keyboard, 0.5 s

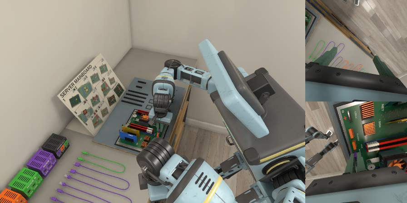R 43 882 710, 0 100 0, -95 0 32, 7. L 10 648 269, 0 100 0, 18 0 -98, 110. Base. Camera 947, 0 69 72, 100 0 0

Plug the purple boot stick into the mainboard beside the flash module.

R> f17 x7
